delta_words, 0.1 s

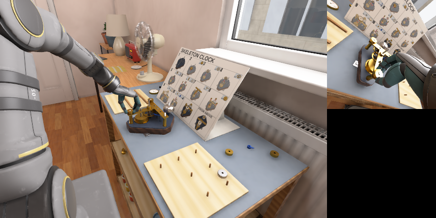R -128 338 578, 0 100 0, 98 0 22, 16, tips 7 25 103, 20 52 105, 5 54 105. Base. Camera 428, 0 50 87, 100 -1 0

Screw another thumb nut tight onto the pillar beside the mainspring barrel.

R right 1 up 1 near 1 tipaway 0 close 15t511524491i498489496m500489495 B500500500
